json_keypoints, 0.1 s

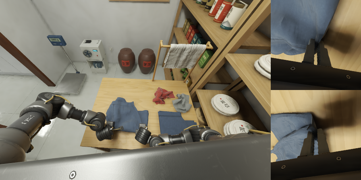R 305 -74 833, 34 -6 -94, -93 16 -34, 9. L 342 142 834, 34 -6 -94, -93 15 -34, 8. Base. Head -6 54. Camera 123 -8 1627, 58 -6 -81, -10 -100 0
{"right": {"points": [264.5, -66.7, 945.9, 318.6, -76.0, 838.2, 291.3, -71.4, 828.1]}, "left": {"points": [301.3, 148.8, 946.6, 328.9, 144.1, 829.1, 354.9, 139.8, 838.7]}, "base": [0.0, 0.0, 0.000], "head": [-0.098, 0.949]}

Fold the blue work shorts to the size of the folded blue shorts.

{"right": {"points": [263.8, -66.0, 945.9, 316.2, -75.0, 837.5, 292.4, -70.9, 828.8]}, "left": {"points": [300.1, 150.0, 946.0, 328.7, 145.1, 828.9, 352.1, 141.2, 837.4]}, "base": [0.1, 0.0, 0.000]}
